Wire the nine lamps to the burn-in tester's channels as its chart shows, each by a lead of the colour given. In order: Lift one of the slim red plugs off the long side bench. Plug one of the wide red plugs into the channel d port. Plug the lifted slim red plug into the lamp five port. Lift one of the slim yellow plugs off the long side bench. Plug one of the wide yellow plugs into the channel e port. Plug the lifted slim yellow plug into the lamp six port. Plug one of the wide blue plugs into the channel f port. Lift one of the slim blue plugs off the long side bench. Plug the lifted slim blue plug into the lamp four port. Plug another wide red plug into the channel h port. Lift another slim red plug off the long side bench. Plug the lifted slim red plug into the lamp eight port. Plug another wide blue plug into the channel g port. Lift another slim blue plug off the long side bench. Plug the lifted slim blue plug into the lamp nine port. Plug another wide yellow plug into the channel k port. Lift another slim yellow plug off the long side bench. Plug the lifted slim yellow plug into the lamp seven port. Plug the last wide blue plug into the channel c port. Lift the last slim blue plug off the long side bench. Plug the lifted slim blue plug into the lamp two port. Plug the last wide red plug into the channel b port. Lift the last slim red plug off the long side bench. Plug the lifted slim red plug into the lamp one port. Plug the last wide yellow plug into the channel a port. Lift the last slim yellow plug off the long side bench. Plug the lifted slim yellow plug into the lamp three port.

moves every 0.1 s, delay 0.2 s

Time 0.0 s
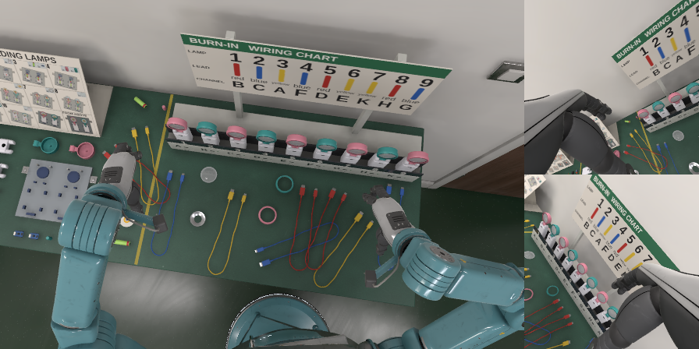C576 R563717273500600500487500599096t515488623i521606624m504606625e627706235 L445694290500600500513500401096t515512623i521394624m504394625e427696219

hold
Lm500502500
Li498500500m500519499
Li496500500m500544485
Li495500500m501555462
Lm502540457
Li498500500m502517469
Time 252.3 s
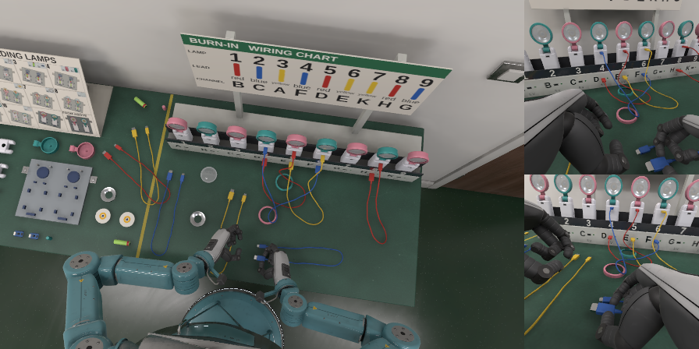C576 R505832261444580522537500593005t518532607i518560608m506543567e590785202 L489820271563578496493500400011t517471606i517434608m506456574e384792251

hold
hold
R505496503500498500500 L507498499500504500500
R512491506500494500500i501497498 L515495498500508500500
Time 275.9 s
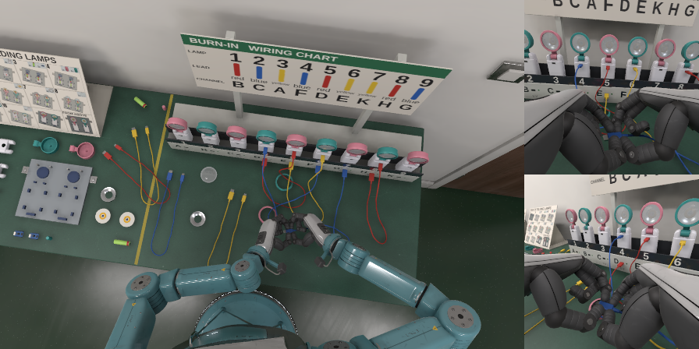C576 R526815280430571492489500599000t518535606i519557608m506543570e615757217 L525814280569571513517502402001t518466606i518443608m507456566e426796236

Ri501491495m500500497
hold
Rm500500497 Lt500499500i500501499
Lt500500501i500501500
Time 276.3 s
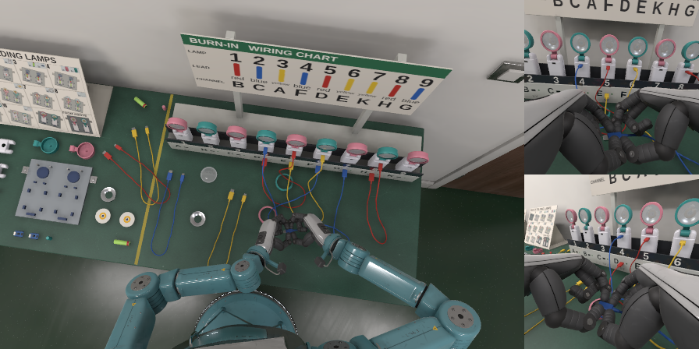C576 R526815280430571492489500599000t518535606i519557608m506544566e615757217 L525814280569571513517502402001t518466606i518443608m507456566e426796236

Lt500501500i500499500
Rm500501498 Lt500502500i500498500
Lt500503501i500497500
Lt500504501i499496500
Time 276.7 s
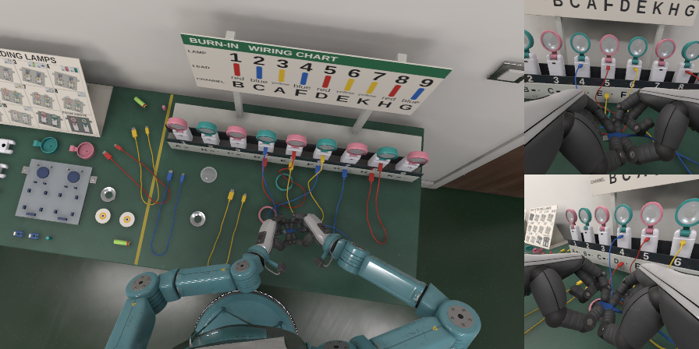C576 R526815280430571492489500599000t518535606i519557608m506544564e615757217 L525814280569571513517502402003t518467606i518442608m507456566e426796236

Lt500507501i499493500m500500503
Lt499507501m500500505
Lt499505500m500500506
Lt499503499
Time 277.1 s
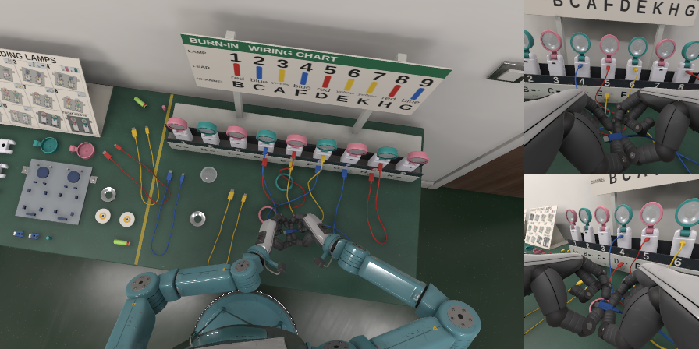C576 R526815280430571492489500599001t517535606i519557608m506545562e615757217 L525814280569571513517502402011t518472607i518436608m507456568e426796236

Lm499500503
Lt500500499
Lt500497500m500500501
Lt500496500
hold
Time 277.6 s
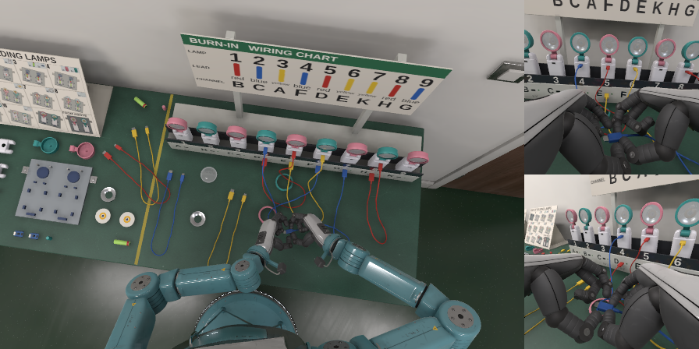C576 R526815280430571492489500599001t517535606i519557608m506545562e615757217 L525814280569571513517502402015t517475606i518434608m506457574e426796236

R501497501t502513493i502487492m500500501 L499499500
R504491504500502500500t503519489i504482488 L497497499
R509479508500506500500t503519488 L493493499
R515466513500510500500t503520488i503481487 L489487498
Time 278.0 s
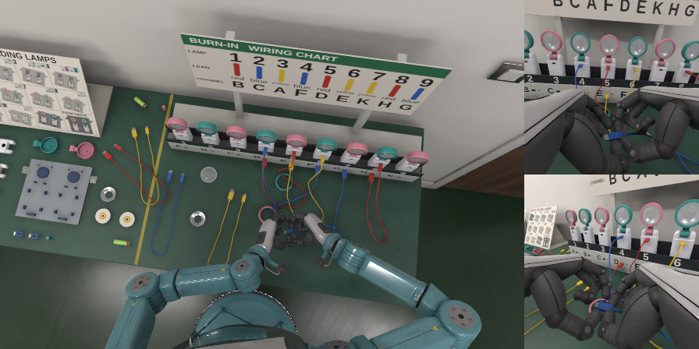C576 R526814280430571493490500599001t518535606i520557608m506545563e615756217 L525813280569571513517501402012t517472606i518434608m506457574e426796236

R519456518500512500500 L485480497500503501500
R521450520500513500500m500501499 L483473498499507503500
R522448521500514500500 L485469500499510505500e483477520
R522448521500515500500 L489467500499514507500
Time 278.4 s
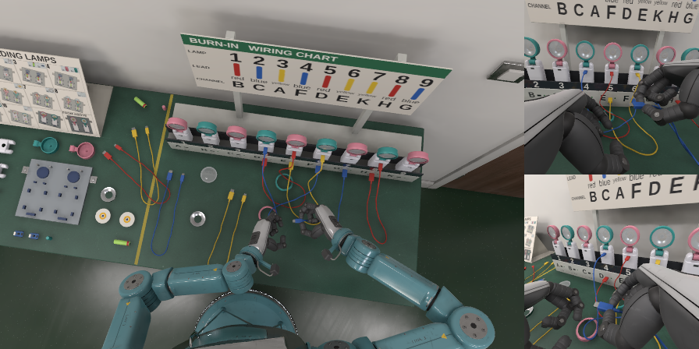C576 R534796288429571505507500600000t517536606i519557608m506545563e618744214 L519805279568572510513501401012t517472606i518434608m506457574e420793239

R523448521501515500500 L492472501499514507500
R523448521501515500500 L495480501499510505500
R525454520500516500500e500496497 L497489500499505502500
R528463518500518500500 L499495500499502501500
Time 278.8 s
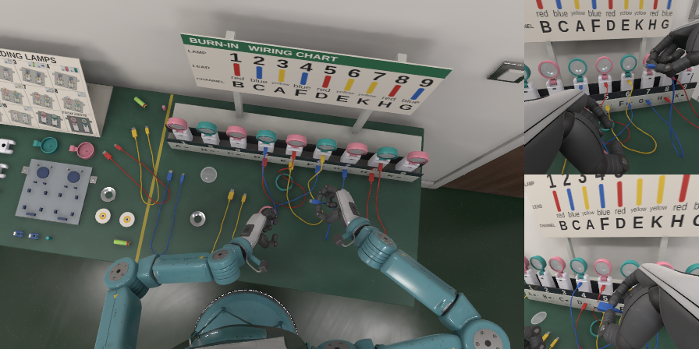C576 R544773298432571521529500596001t517536606i519557608m506546562e618735210 L515794279562578497495501400012t517472606i518434608m506457574e415783247

R533474516500521500500
R538485514500523500500
R540492512500525500500
R541494512501526500500
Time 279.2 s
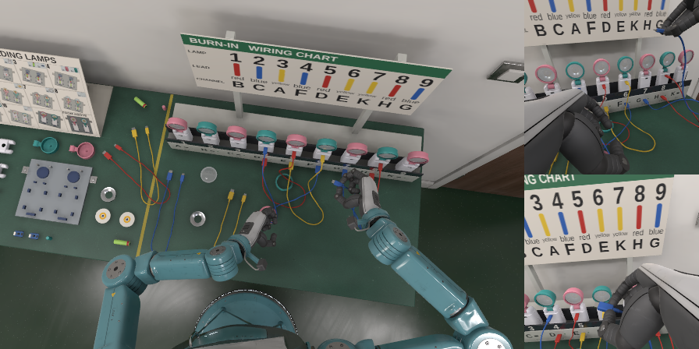C576 R558762305441571539556500583001t517536606i519557608m506546562e618733209 L514793279561579496493500400012t517472606i518434608m506457574e415782248

R541495512501526500500
R541495512500526500500
R540499511500525499500
R538507509500524499500
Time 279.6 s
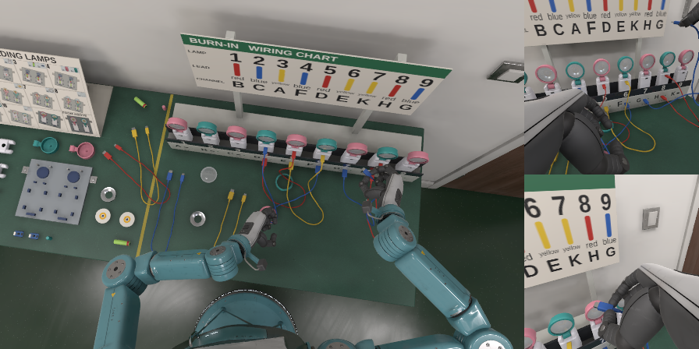C576 R575759310457570557580500560001t517536606i519557608m506546562e618734209 L514793279561579496493500400012t517472606i518434608m506457574e415782248

R535521504499522500500
R532535498499520500500
R530546494500518499500
R528551493500518499500
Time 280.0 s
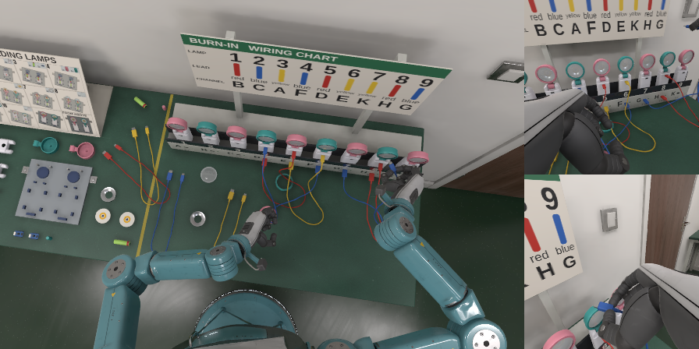C576 R593767313481571568597501526001t517536606i519557608m506546562e618739213 L514793279561579496493500400012t517472606i518434608m506457574e415782248

R528554492500517500500
R528554492500517500500
R526551494500516500500
R523545498500514499500
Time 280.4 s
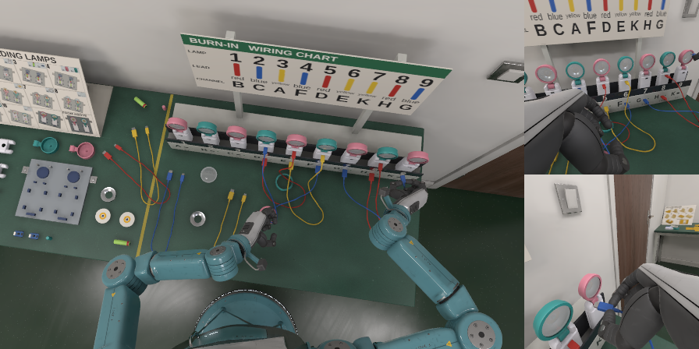C576 R606789310499570571600500501001t517536606i519557608m506546562e618744214 L514793279561579496493500400012t517472606i518434608m506457574e415782248

R518536503499510499500
R512525510499506500500
R506515512500503500500
R502507510
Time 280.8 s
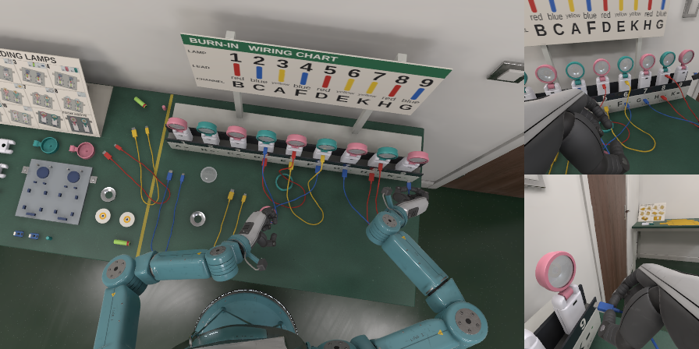C576 R615805311510571570599500485001t517536606i519557608m506546562e615754219 L514793279561579496493500400012t517472606i518434608m506457574e415782248

R501503506
hold
R500500501
hold
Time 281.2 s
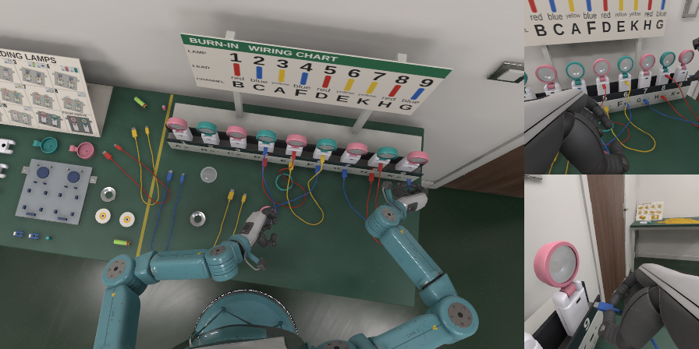C576 R615807314511571570599500485001t517536606i519557608m506546562e614758220 L514793279561579496493500400012t517472606i518434608m506457574e415782248

hold
R500499503498501500500
R501499506496503501500
R502499510493505502500e492508515
R501499513490505502500
R501499512491504502500
